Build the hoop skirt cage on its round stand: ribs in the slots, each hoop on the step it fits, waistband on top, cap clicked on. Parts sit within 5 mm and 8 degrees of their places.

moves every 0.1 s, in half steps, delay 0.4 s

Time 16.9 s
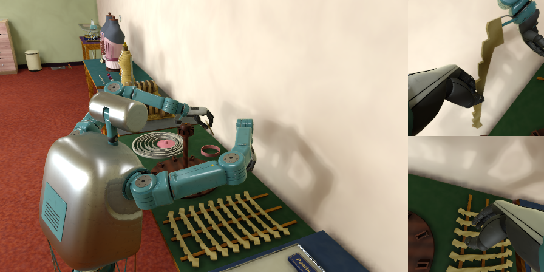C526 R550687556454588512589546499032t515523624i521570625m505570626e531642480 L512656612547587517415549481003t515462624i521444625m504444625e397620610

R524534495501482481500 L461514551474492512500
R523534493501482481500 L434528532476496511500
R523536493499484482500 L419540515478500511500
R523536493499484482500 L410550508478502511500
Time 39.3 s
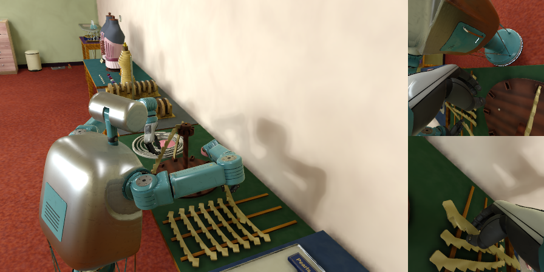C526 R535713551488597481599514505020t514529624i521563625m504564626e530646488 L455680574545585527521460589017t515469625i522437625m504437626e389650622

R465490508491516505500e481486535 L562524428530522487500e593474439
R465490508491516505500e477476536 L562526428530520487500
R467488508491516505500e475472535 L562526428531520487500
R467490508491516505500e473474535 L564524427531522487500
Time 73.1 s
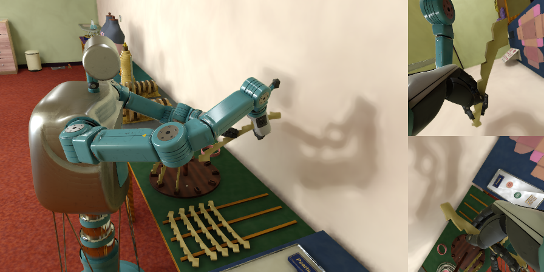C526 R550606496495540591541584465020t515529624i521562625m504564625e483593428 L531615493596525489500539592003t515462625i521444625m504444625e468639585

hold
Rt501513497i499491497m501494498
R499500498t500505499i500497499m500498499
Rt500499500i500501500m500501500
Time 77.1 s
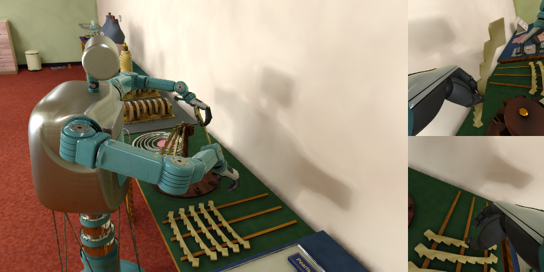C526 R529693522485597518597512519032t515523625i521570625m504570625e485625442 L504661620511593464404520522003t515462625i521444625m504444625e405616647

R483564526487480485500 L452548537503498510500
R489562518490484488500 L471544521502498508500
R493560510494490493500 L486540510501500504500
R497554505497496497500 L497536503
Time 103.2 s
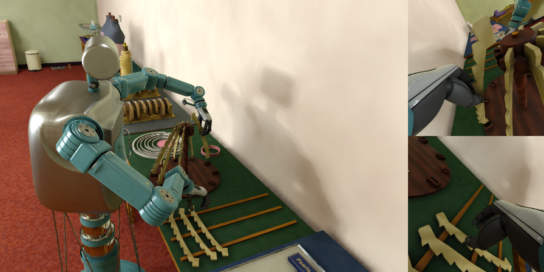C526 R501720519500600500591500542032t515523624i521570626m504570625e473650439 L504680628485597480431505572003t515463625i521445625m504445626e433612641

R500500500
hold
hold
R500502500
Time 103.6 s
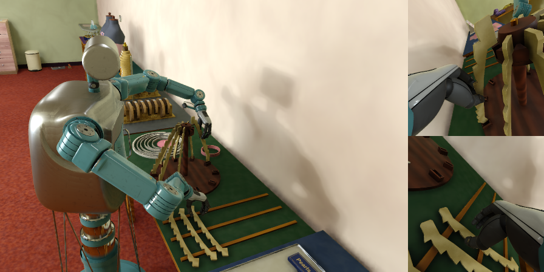C526 R501724519500600500591500542032t515523624i521570626m504570625e475648441 L504683628486597480431505572003t515463625i521445625m504445626e434613640

R500506500e504496505 L500500500502500499500
R498514501e508490512 L499502498504500499500
R500520500e511486517 L499504496503500497500
R500526500e513486521 L497506497503500497500
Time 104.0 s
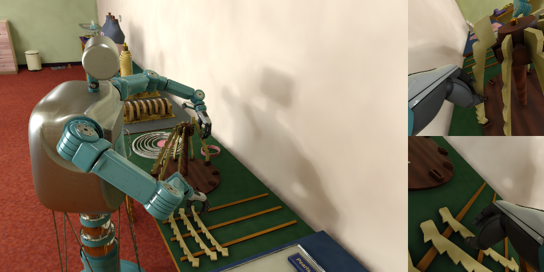C526 R502724519500600500591500542032t515523624i521570626m504570625e475648441 L504683628486597480431505572003t515463625i521445625m504445626e434613640

R500524500e511486522 L498508499
R500522500e510486520 L500510500
R502518499t500503500i500496500m500497500e508488519 L500512500
R500512500t500505500i500494500m500495500e506492513 L500516500
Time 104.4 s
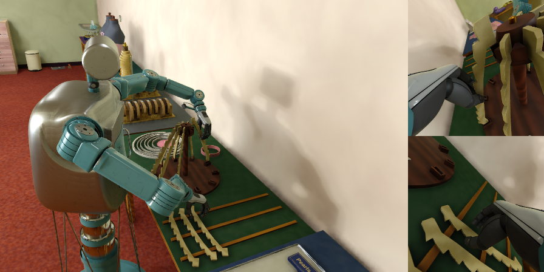C526 R501728519500600500591500542032t515523624i521570626m504570625e477645444 L504684627487598482431504572003t515463625i521445625m504445626e432612641

R502504499t500505500i500494500m500495500 L500516500
R500502500t500505500i500494500m500495500 L500516500
Rt499500500i500494500m500495500 L500514500
Rt500503499i500497499m500499499 L500510500
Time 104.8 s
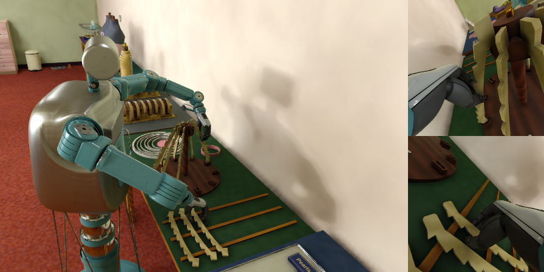C526 R502732519500600500591500542027t515526624i521567626m504568625e479643448 L504687627487598483431504572003t515463625i521445625m504445626e433613641

Rt501510497i500494498m500499499 L500506500e500512500
Rt501518495i500492497m500498498
Rt501518494i499490496m500495498
Rt501517495i499489496
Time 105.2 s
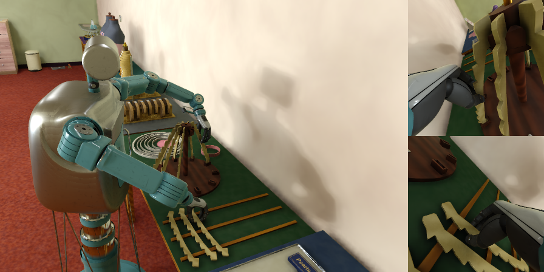C526 R502732519500600500591500542022t515526625i521562626m504563625e479643448 L504690627487598483431504572003t515463625i521445625m504445626e434615640

Rm500494498
hold
R500496500 L500498500t500499500i500501500m500501500
R500488500 Lt500501500i500499500m500499500
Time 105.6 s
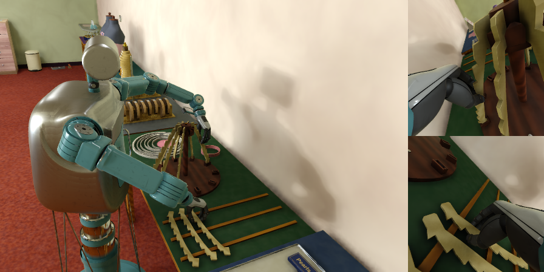C526 R502733519500600500591500542020t515529624i521563625m504565625e479643448 L504690627487598483431504572003t515463625i521445625m504445626e433616640

R500474500 L500496500t500502500i500499500m500498500
R500462500 L502496499t500502500i500498500m500497500
R501452502498498501500 L502492501t500503500i500497500m500497500
R500450506498494499500 L502486501t500505500i500493500m500494500
R501458518494488495500 L504470505t500504500
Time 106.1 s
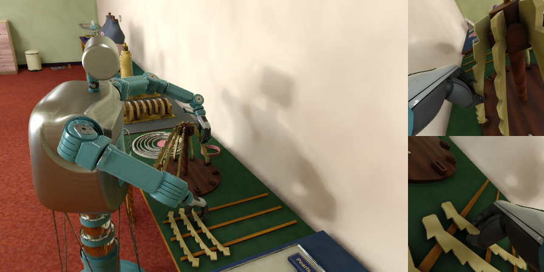C526 R501730519500600500591500542020t515529624i521563625m504564625e479641447 L504690627487598483431504572005t515465625i521444626m504444626e433616640

R501466531490480493500 L508452506t500502500i500496500
R499472540486472489500 L514442504504500501500
R498476544486470487500 L520440498507498502500
R499478546486468487500 L531442485514498504500
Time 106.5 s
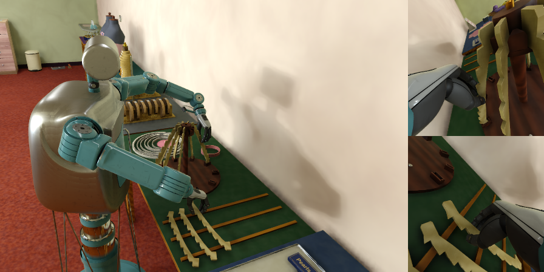C526 R502720521502600498589499546020t515529624i521563625m504564625e482635447 L505686628487598483431504572015t515469625i521438625m504438626e433615641

R499478546484468488500 L541446469522496504500
R499478546484468488500 L545452455526494505500e533458484
R499478546486468489500e500482542 L541460446529494506500e537454479
R498478544486468489500e497494532 L528470433528492509500
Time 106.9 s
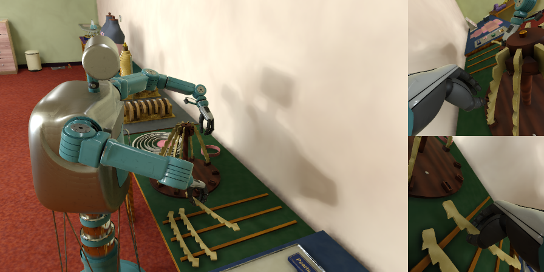C526 R502715530511599490576498564020t515529624i521563625m504564625e484629456 L509674627486598488430499572017t515469625i521437625m504437626e434610640

R498478544486468487500e494500529 L516476420526488511500
R497478545486468487500e494500529 L509482412524486512500
R498478544486468487500e494500529 L507484410522484512500
R498478544486468487500e493500527 L506488408522484512500
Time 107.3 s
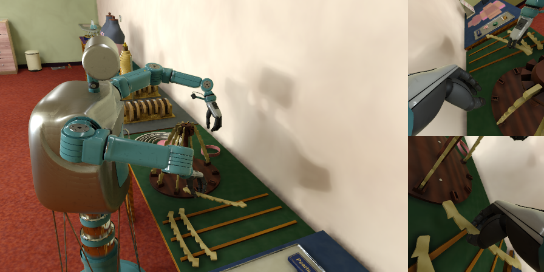C526 R502710539523596483559500581020t515529624i521563625m504564625e484625465 L517665617481598507428481566017t515469625i521437625m504437626e441601636

R498478544486468487500e492500529 L506486408524484512500
R498478544486470487500e490500530 L504486409524484512500
R498478542486470487500e490500530 L504486409525484514500
R495474539486468487500e492498523 L504486409523486514500
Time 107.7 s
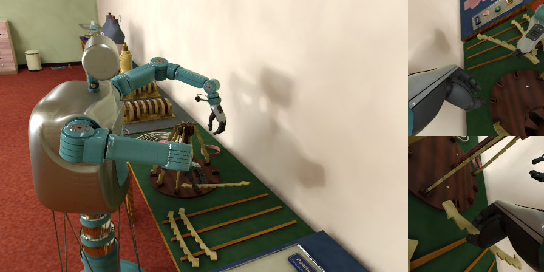C526 R502705549536591480538505592020t515529624i521563625m504564625e483625472 L518662598471593522424463553017t515469625i521437625m504437626e451592628

R493466533487470485500e496498514 L504488409522486512500
R484446517492472481500e502500493 L504488409524486512500
R473426502496476478500e508506471 L505488411524486512500
R472418490498478478500e508514462 L506488415522486510500e537520398
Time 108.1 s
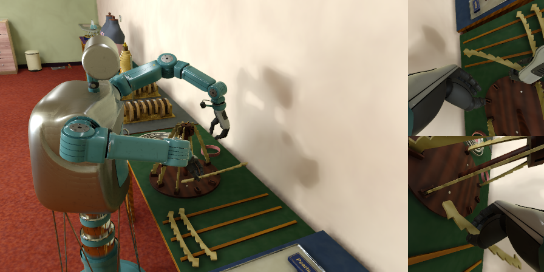C526 R502700558549585480517513598020t515529624i521563625m504564625e481625478 L519658579459584535423447537017t515469625i521437625m504437626e463585610

R473424487500482479500e507508469 L505490426519488509500e528530410
R483444492500488485500e507496481 L502494451512492507500e516520435
R489470497500494492500e505492494 L501498475507496504500
R496490499 L500498492
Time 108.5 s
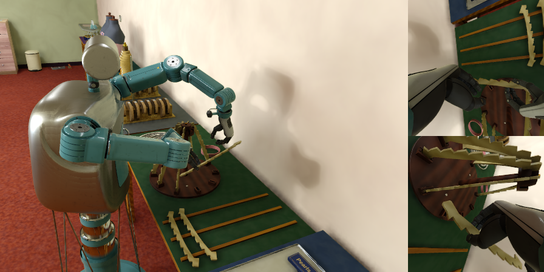C526 R498685560564576487501516599020t515529624i521563625m504564625e482626474 L520655561448573543425436518017t515469625i521437625m504437626e472585588

R498498501499500498500
R500500500 L500500500
hold
hold
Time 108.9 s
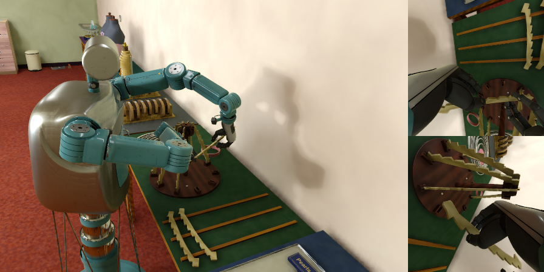C526 R495677559570571492496516599020t515529624i521563625m504564625e483625471 L520654554443568546427433511017t515469625i521437625m504437626e475588578

L499504502498500501500
Rt503516496 L498508507497500503500
L492518515494500508500
L485528521493500510500
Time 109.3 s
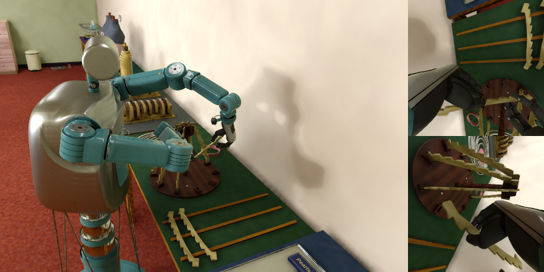C526 R495677559570570491496516599020t515529624i521563625m504564625e483625471 L520654554444569546427433511017t515469625i521437625m504437626e475588578

L478532523494500508500
L476530524495500506500e496518543
L475528520e499520538
L478524517t500495500i500503500m500504500
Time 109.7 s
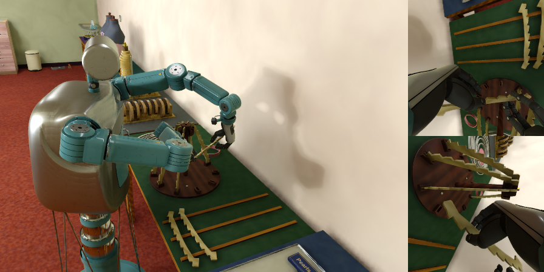C526 R495677559570570491496516599020t516529624i521563625m504564625e483625471 L518658556440568543430430514017t515469625i521437625m504437626e475591582

L484516511t500493500i500505500m500506500
L493508504t500493500i500505500
Lt500494500i500506500m500506500
Lt500494500i500506500m500506500
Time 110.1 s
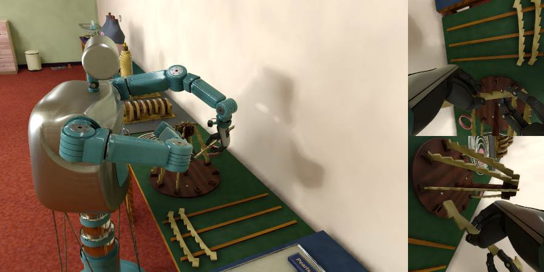C526 R495677559570571491496516599020t516529624i521563625m504564625e483625471 L513664561439567542432428515016t515469625i521438626m504438626e474594590

Lt500499500i500506500m500501500
Rt501516495m501494498 L498500501t500495498i500502499m500502499
Lt500494498
hold
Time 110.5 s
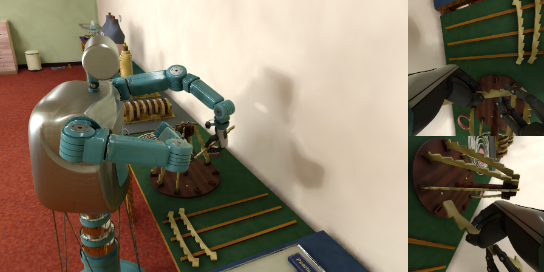C526 R495677559570570491496516599020t516529624i521563625m504564625e483625471 L512665561439567542432428515003t515462625i521444626m504444626e474594591

Rt500512497i500491498m500495499
Rt500504499i500497499m500498499 Lm500502499
R498498501t500499500i500501500m500501500
Rt500499500
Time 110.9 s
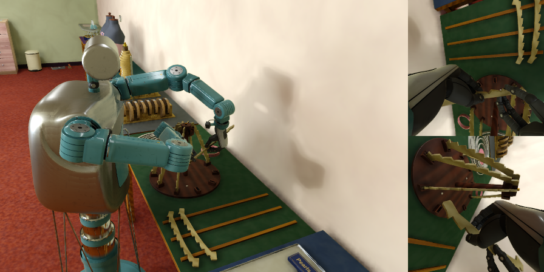C526 R495677559570570491496516599020t516529624i521563625m504564625e483625471 L512665561439567542432428515003t515462625i521444626m504444626e474594591

R498498501t500499500i500502500m500502500
R496494499t500498500i500502500m500503500
R490490501t500495500i500507500m500506500
R478480502t500491500i500510500m500509500
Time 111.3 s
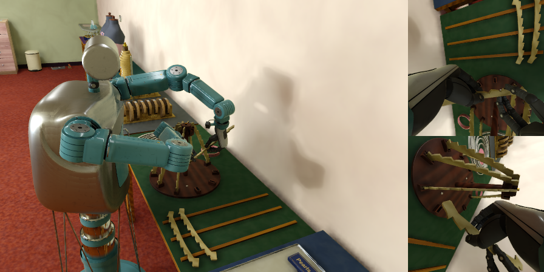C526 R495677559570570491496516599023t516527625i521564625m504565625e483625471 L512665561439567542432428515003t515462625i521444626m504444626e474594591

R468470503t500499500i500502500m500501500
R470474498503506503500t500501500i500499500m500499500 L501500504502498499500
R478488490506510505500 L502500508503494497500
R489506483507514508500t499501500 L500502515505486494500
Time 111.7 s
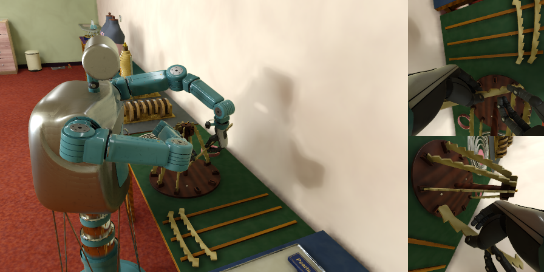C526 R493674559570570491496516599034t516522625i521571626m504571625e483624472 L512665561439567542432428515003t515462625i521443626m504444626e474594591

R498518478507518510500 L500504523507476490500
R501524475509520510500 L501504531509470487500
R503526474509520510500 L501504533511468486500
R503526474509520510500e500518479 L501504533513468486500
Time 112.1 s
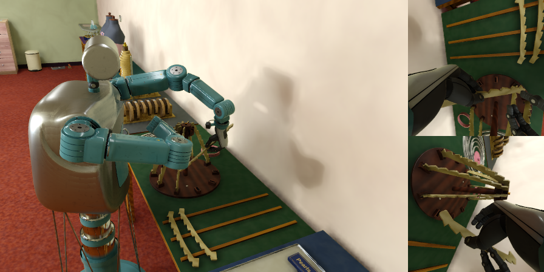C526 R488672557567573489502513599032t516523625i521570625m504570625e483624472 L512665563438567540430429510003t515462625i521443626m504444626e473593592

R503526474509520510500e503506480 L502504535513468486500
R503524474509520510500e501508481 L502504535511468486500
R505524474509520510500 L502504535511468486500
R503526474510520512500 L501504533511468486500
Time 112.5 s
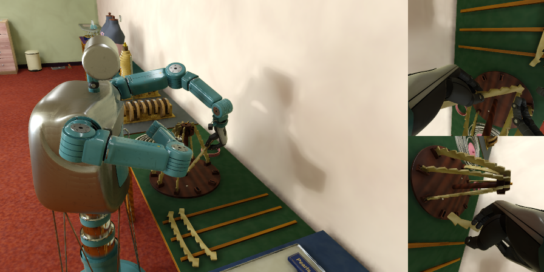C526 R488677551559579485516507598032t515523625i521570625m504570625e483629468 L512666569437571531423437488003t515462625i521443626m504444626e472592596

R505526474510520512500 L499506534513468486500
R503526474509520510500 L499506534513468486500e496508516
R502524472509520510500 L499504534511468486500
R503524474509520510500 L499504534511468486500
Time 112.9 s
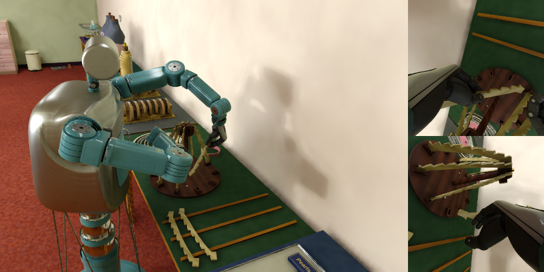C526 R488683546551585483530501595032t515523625i521570625m504570625e483632463 L512667576438575522423447464003t515462625i521443626m504444626e470591600

R505526474509520510500 L499504534513468486500
R502526472509520510500 L499506534513468486500
R502526472509520510500 L501504533511468486500
R505526474509520510500 L501504533511468486500
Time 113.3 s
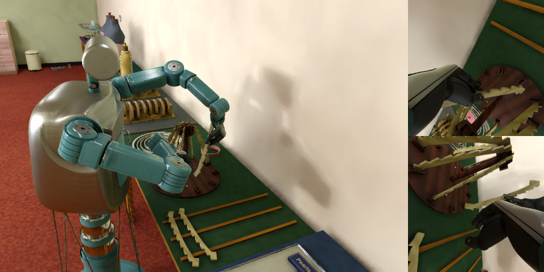C526 R489688540541589482544498590032t515523625i521570625m504570625e481637457 L513668583441580514430458442003t515462625i521443626m504444626e469591603

R505526474510518512500e494510473 L499504534511468486500e496514514
R504524472510520512500e498500473 L498506534513468488500e496516514
R502526472509520510500e500496477 L499506534513466486500
R503526474511520509500e500496479 L499506532511468486500t501495499i499503499
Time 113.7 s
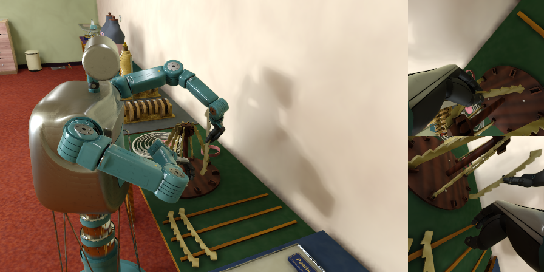C526 R489694534532593483557496582032t515523625i521570625m504570625e479642452 L513670590447585507442471424003t515462625i521443626m504444626e468592605

R502526472509520510500e500496477 L499504532511468486500
R502524472509520510500e500498477 L499504532513468486500
R504526472509520510500e500498477 L499504534513468486500
R504526472509520510500e500496477 L499504534511468486500
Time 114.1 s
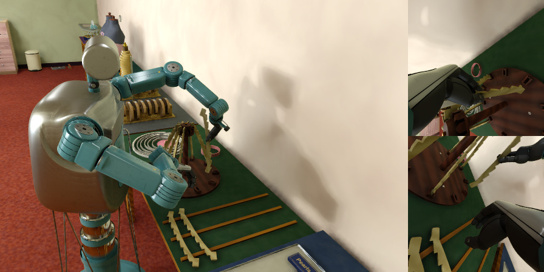C526 R489700528522597486569495572032t515523625i521570625m504570625e479642446 L513671597455589503461483410003t515462625i521443626m504444626e467594608

R504526472510520512500e498496478 L499504532511468486500
R503526474510520512500e498496478 L498506530511468486500
R502526472509518510500e498496480 L498506530511468486500
R505526474509518510500e499494482 L500510527511472488500
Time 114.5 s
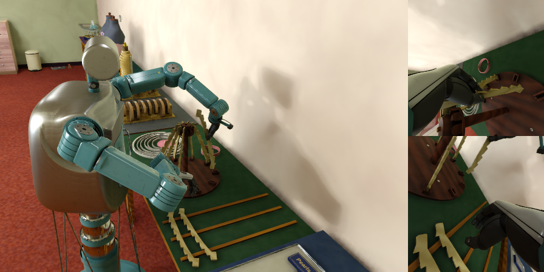C526 R490705522513599491579496561032t515523625i521570625m504570625e479641442 L513672604464593501483494402002t515461625i521443626m504444626e466595609

R503530476509518510500e502490487 L500516523508478491500
R501536481506514507500e512476507 L500524513505488494500
R499542490503508503500e524462533 L499532504
R499544496502504501500e531448557 L500534500
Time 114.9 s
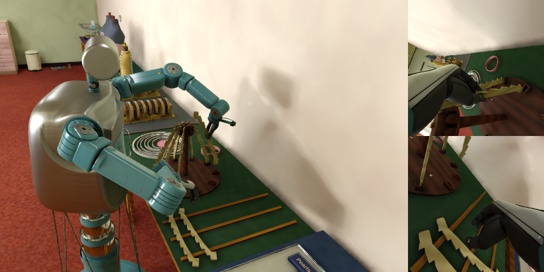C526 R490711517504600497587498549032t515523625i521570625m504570625e478640437 L513674610473596501506502400002t515461625i521443626m504444626e466597610

R501542498e530444573 L500530500500500500500
R503530497e518456561 L500520500
R502516499e507476540 L500510500
Re503490518
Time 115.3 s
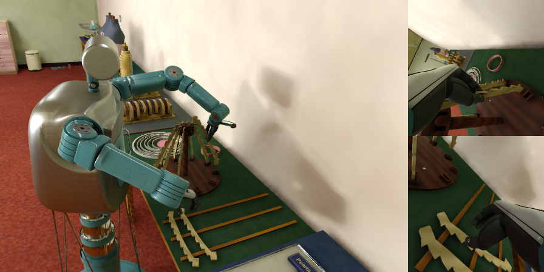C526 R490720514500600500591500542032t515523625i521570625m504570625e483633443 L513680612476597502511504401002t515461625i521443626m504444626e467601609

hold
L500500500
hold
hold
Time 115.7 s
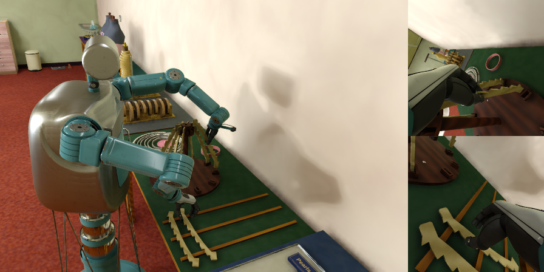C526 R490724514500600500591500542032t515523625i521570625m504570625e485627452 L513683612476597501511504401002t515461625i521443626m504444626e468602609

R500502500
R500506500e503492516
R498516501e503478547 L499502498498502501500
R500522500e502470564 L498504499496504501500e495506510
R502522501498500501500e498486549 L498506499496506501500e492510515
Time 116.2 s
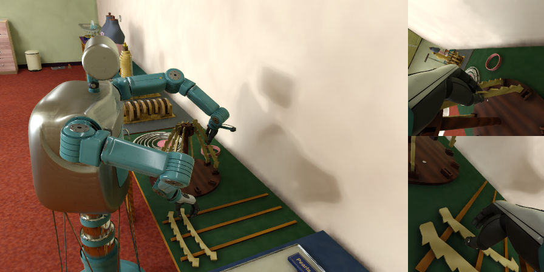C526 R490724514500600500591500542032t515523625i521570625m504570625e485627452 L513683612476597501511504401002t515461625i521443626m504444626e468602609

R502522501e496506522 L498506499496506501500e492510515
R502522499 L499506498496506499500
R500518500498500501500t500503500i500497500m500497500 L499508498t499495498
R498510501t500506500i500495500m500495500 L500512500498502501500
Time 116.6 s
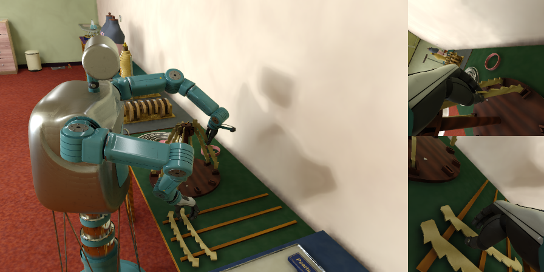C526 R490728514500600500591500542032t515523625i521570625m504570625e485623462 L513684612475597500509502400002t515461625i521443626m504444626e467604610

R500506500i500495500m500495500 L500514500
Rt500505500i500494500m500495500 L500516500
R500500500t500500499i500494500m500495500 L500516500
Rt500504499i500498499m500499499 L500518500
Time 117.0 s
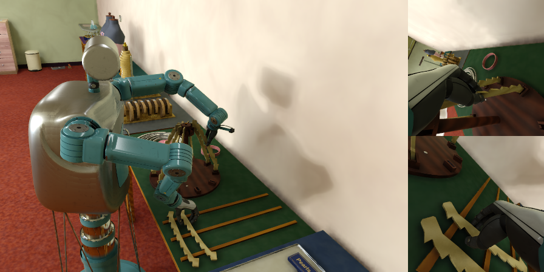C526 R490732514500600499591501542027t515526625i521567626m504568625e485626464 L513685612475597499506500400002t515461625i521443626m504444626e466605612

Rt501511497i500495498m500498499 L500518500
Rt502519495i499492497m500497498 L500514500
Rt502518495i499490497m500495498
Ri499489497m500494498
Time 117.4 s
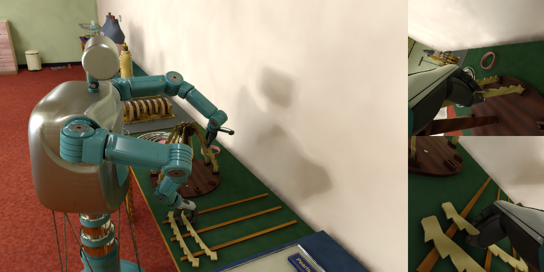C526 R490732514500600499591501542022t515526624i521563626m504564626e485626464 L513689611475597499506500400002t514461625i521443626m504444626e466607611

Rt501516495
Lt502496499
L500502500
hold
hold
